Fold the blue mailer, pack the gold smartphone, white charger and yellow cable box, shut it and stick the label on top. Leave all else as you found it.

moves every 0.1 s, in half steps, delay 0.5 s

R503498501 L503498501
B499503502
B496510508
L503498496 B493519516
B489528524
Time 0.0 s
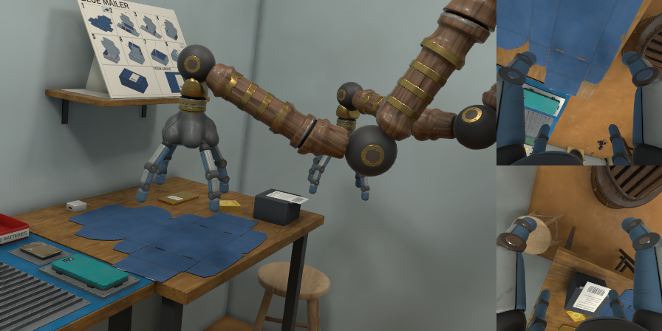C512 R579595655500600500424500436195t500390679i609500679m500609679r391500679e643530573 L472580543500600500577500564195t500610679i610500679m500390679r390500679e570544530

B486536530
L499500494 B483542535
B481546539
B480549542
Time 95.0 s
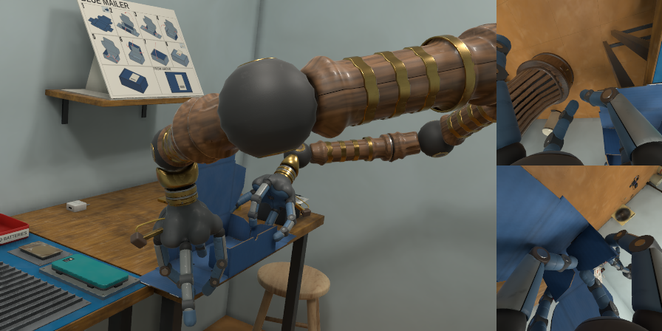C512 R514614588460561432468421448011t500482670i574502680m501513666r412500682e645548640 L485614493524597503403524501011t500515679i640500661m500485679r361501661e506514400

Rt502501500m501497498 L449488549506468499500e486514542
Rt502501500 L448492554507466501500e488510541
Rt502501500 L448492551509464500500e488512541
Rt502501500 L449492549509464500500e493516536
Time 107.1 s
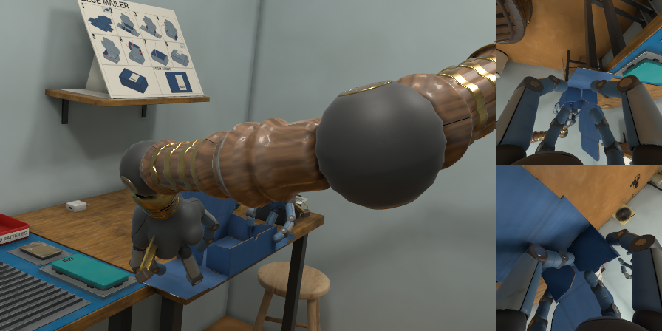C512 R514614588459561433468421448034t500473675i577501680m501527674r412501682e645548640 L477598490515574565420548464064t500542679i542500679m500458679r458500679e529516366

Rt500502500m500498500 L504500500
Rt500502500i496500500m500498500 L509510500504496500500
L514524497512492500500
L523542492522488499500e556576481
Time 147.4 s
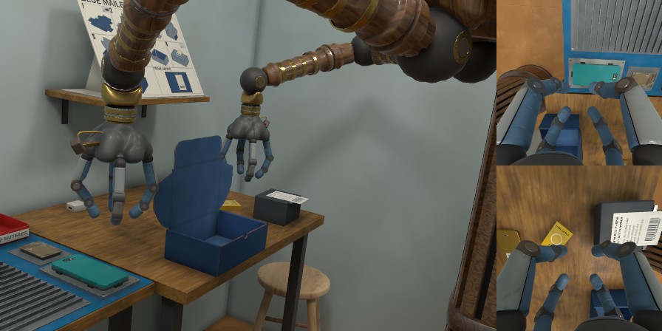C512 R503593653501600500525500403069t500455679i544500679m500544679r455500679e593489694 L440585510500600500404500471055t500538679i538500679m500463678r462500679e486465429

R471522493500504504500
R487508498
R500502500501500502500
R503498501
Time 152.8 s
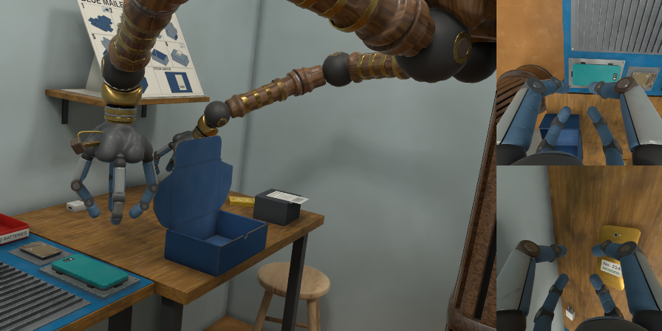C512 R445608681450582529515541410070t500455679i545500679m500545679r455500679e573506681 L440585510500600500404500471055t500538679i538500679m500463678r462500679e486465429

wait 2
R496504505
R488510511
R478520517
R470526519
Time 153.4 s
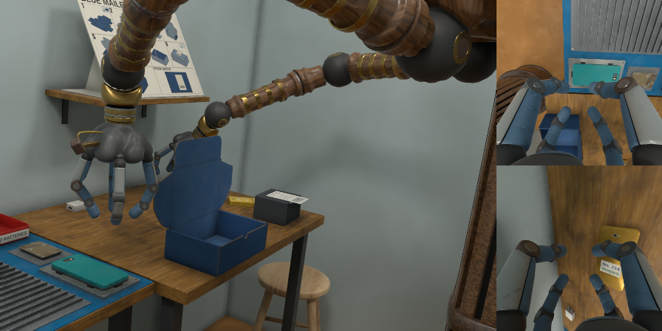C512 R445608681450582529515541410070t500455679i545500679m500545679r455500679e574506681 L440585510500600500404500471055t500538679i538500679m500463678r462500679e486465429

R475528517
R485528511
R500522504
R511514496
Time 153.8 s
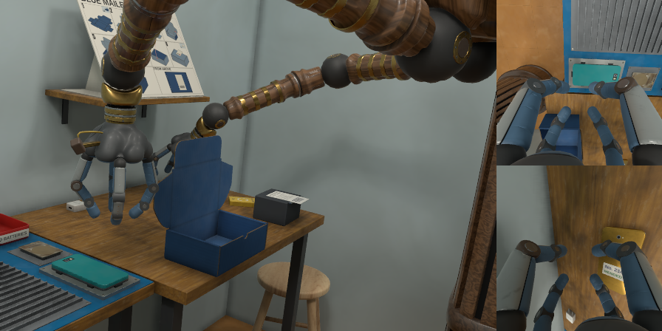C512 R443610683450582529515541410070t500455679i545500679m500545679r455500679e572508680 L440585510500600500404500471055t500538679i538500679m500463678r462500679e486465429

R523510484498500497500e499502498
R533510472496500493500e504496502
R538510465493500488500m504504501e501496502
R539510459490500483500i504504501e496496498
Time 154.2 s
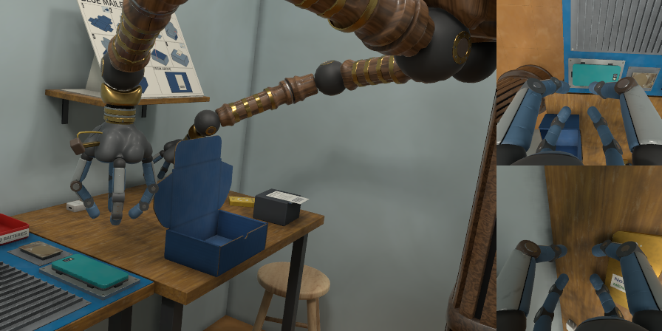C512 R438617686451582529516541410070t500455679i545500679m500545679r455500679e568513674 L440585510500600500404500471055t500538679i538500679m500463678r462500679e486465429

R541510458488500479500i504505501m505506502e492496493
R539510459487500477500i505505501m505507502e489498488
R539510459486500476500i506506502m505508502
R537510460486500476500
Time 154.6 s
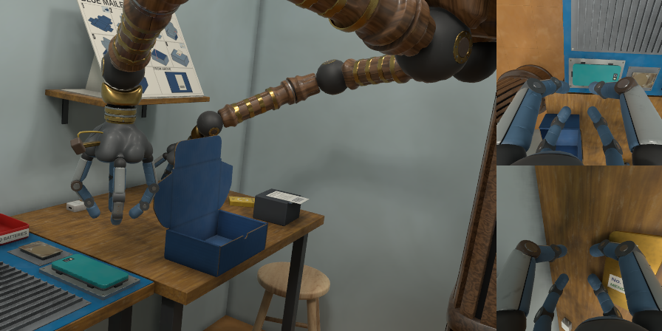C512 R442618682454584527517538409066t500455679i542497678m497541678r455500679e569513675 L440585510500600500404500471055t500538679i538500679m500463678r462500679e486465429

R529510470487500482500i507505502m504509502
R520504482491500489500m503510503
R511492491496500493500i508504502
R505476497
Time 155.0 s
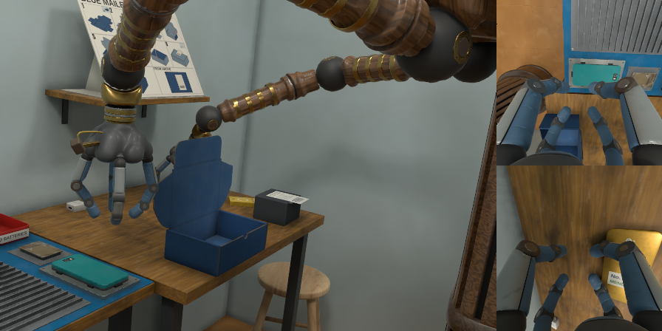C512 R450619673467593519522527406066t500455679i542498678m499541678r455500679e568510676 L440585510500600500404500471055t500538679i538500679m500463678r462500679e486465429

R503460498i503500501m500505501e497478502
R504450500i497497499m498497499e498470505
R505456502i496497499m497495499
R506470499m498494499
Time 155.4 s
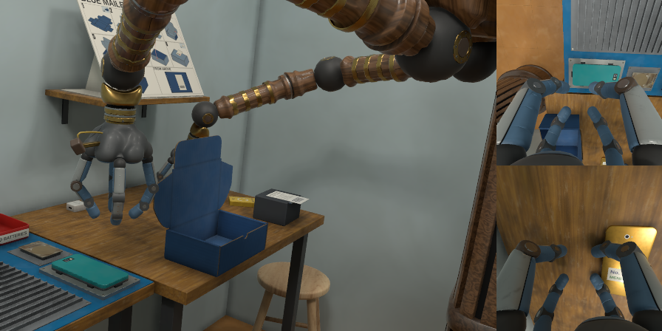C512 R455619668478597512524517405070t500455679i544502679m502545679r455500679e567510674 L440585510500600500404500471055t500538679i538500679m500463678r462500679e486465429

R503484498
Rm499498499
hold
hold
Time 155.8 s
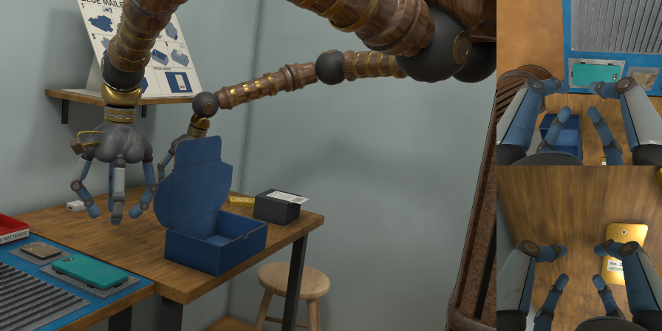C512 R455611668479597512525517405074t500455679i548502680m502549680r455500679e567505676 L440585510500600500404500471055t500538679i538500679m500463678r462500679e486465429

R514492497498500497500t500498500i501500500m500502500r498500500
R525486491496500493500t500492500i507500500m500508500r492500500
R538474486493498488500t500487500i513500500m500513500r487500500
R549464481490498483500t500483500i517500500m500517500r483500500
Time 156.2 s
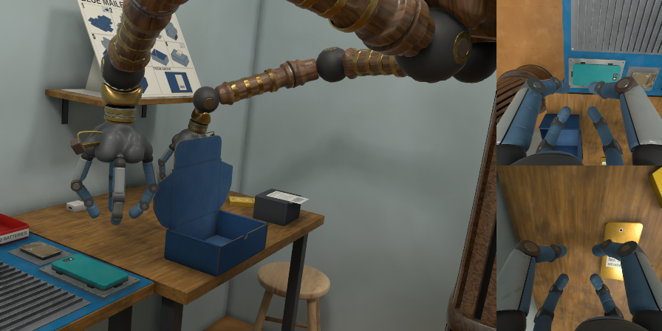C512 R456608667479597512525517405070t500455679i546500679m500545679r455500679e568503677 L440585510500600500404500471055t500538679i538500679m500463678r462500679e486465429

R553464479489500481500t500483500i518500500m500518500r482500500e506482506
R553474479489500481500t500482500i518500500m500519500r481500500e496486500
R541486484490500483500t500484500i517500500m500517500r483500500
R528496489493500488500
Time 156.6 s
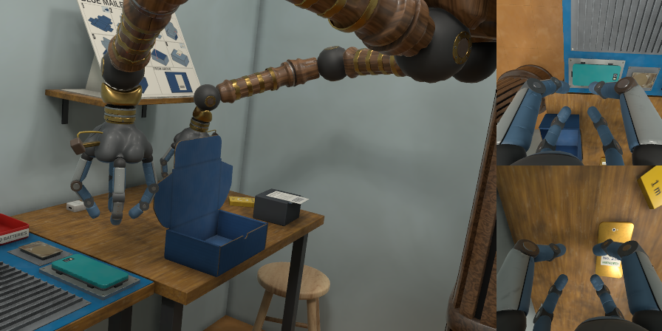C512 R459607666483598510525514404079t500450679i549500679m500549679r451500679e568502677 L440585510500600500404500471055t500538679i538500679m500463678r462500679e486465429

R516500496
hold
hold
hold
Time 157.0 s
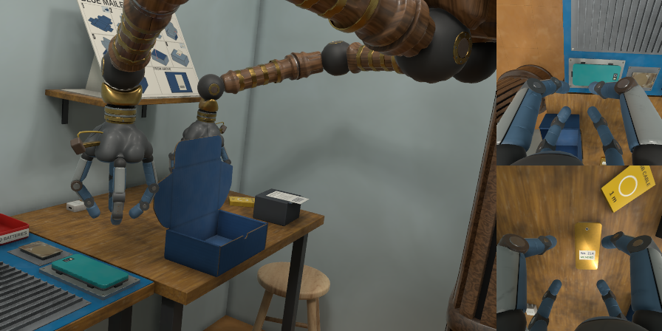C512 R470600661496600503527504404122t500429679i570500679m500570679r430500679e571498680 L440585510500600500404500471055t500538679i538500679m500463678r462500679e486465429

R503514498t500505500i496500500m500495500r504500500
R504534500
R503556501
R503568501500498500500t500504500i496500500m500495500r504500500e487544482
R504566500t500504500i496500500m500495500r504500500e484540479
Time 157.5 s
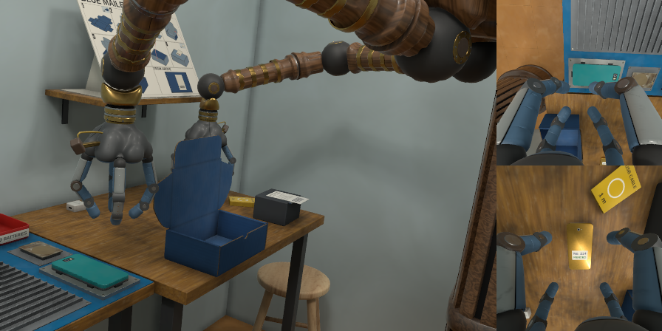C512 R473600660500600501527501404137t500421679i579500679m500578679r422500679e571498680 L440585510500600500404500471055t500538679i538500679m500463678r462500679e486465429

R503550501t500504500i495500500m500495500r504500500e488532484
R503532501t500504500i495500500m500495500r505500500e490524487
R504518500t500505500i495500500m500495500r505500500
R503504501t500505500i495500500m500495500r505500500
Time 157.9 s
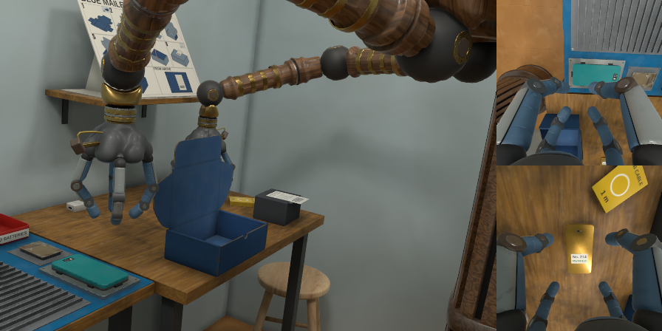C512 R473608660500600500527500404129t500426679i575500679m500574679r425500679e571503679 L440585510500600500404500471055t500538679i538500679m500463678r462500679e486465429

Rt500505500i495500500m500495500r505500500
Rt500505500i495500500m500495500r505500500
Rt500505500i495500500m500495500r505500500
Rt500506500i495500500m500495500r505500500
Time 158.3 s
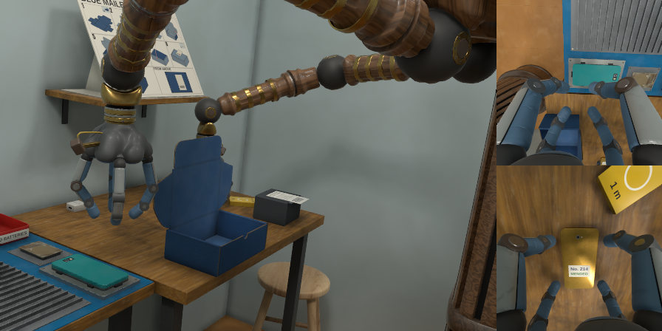C512 R473620660500600500528500404119t500430679i571500679m500569679r429500679e569509676 L440585510500600500404500471055t500538679i538500679m500463678r462500679e486465429

Rt500506500i494500500m500495500r506500500
Rt500506500i494500500m500495500r506500500
Rt500506500i494500500m500500499r506500500
Rt500500499i499499500m500501500r506500500
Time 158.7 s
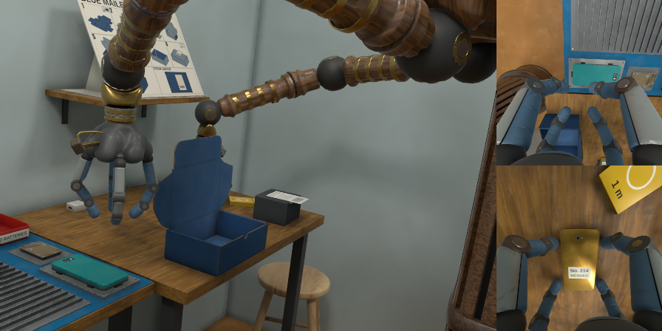C512 R473620660500600501528501404107t500437679i565500679m500563679r435500679e569510676 L440585510500600500404500471055t500538679i538500679m500463678r462500679e486465429

Rt500503499i495499499m500495499r505500499
Rt500507499i491499498m500489499r509500498
Rt500509498i487499497m500486498r511500497
Rt500508498i487499497m500488497r511501497
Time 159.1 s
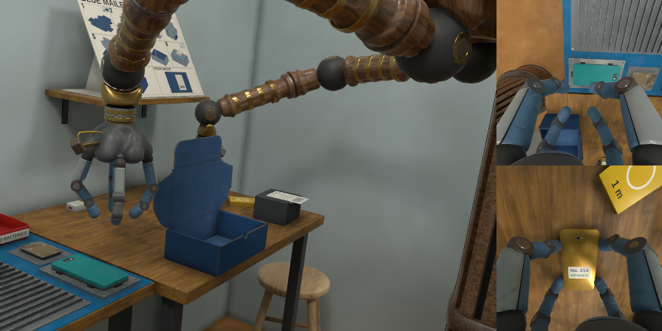C512 R473620660500600501528501404096t500443679i559501679m500559679r441500679e569510676 L440585510500600500404500471055t500538679i538500679m500463678r462500679e486465429

Rt500507498m498489497r511502497
hold
hold
hold
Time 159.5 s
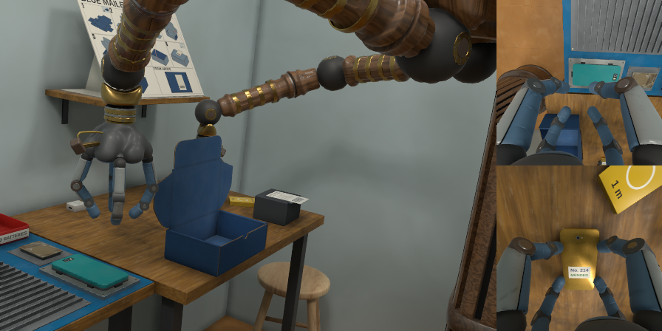C512 R473620660500600501528501404087t500448679i556501679m501555679r446499679e569510676 L440585510500600500404500471055t500538679i538500679m500463678r462500679e486465429

R503496501
R503486501
R503462501
R504438500
R508420498e504456511
R516414491e508450514
R537426484e519456521
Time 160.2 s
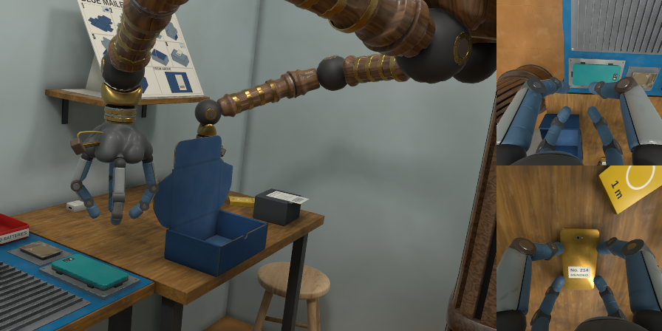C512 R473620660500600501528501404085t500449678i554503679m503553678r447497678e569510676 L440585510500600500404500471055t500538679i538500679m500463678r462500679e486465429

R558448472e537466529
R574466465e543474531
R583478460e547478531
R588488457e545484527
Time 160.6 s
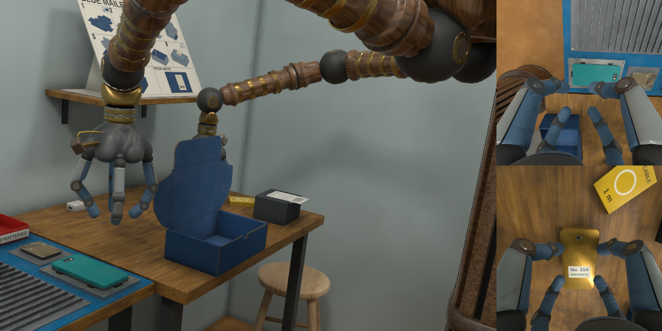C512 R474609660500600501528501404084t500449678i553504678m503553678r448496678e571503679 L440585510500600500404500471055t500538679i538500679m500463678r462500679e486465429

R593496454e541490523
R592498452e540490521
R591500449497502499500e538496518
R586500445e529498516
